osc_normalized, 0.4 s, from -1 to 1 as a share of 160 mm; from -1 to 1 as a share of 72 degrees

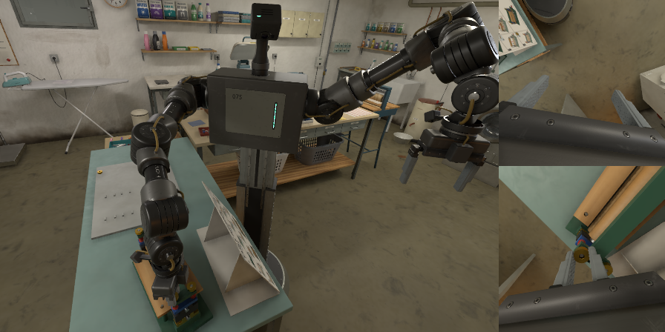R 640 -108 1011, 0 0 -100, -98 -18 0, 24. L 427 486 1356, 0 0 -100, 0 100 0, 110. Base. Camera 980 140 1668, -84 -14 -52, -20 98 5

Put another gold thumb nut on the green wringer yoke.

[0.012, -0.003, -0.001, -0.001, -0.001, -0.710, 0.79, 0.000, 0.000, 0.000, 0.000, 0.000, 0.000, -1.00, 0.000, 0.000, 0.000]
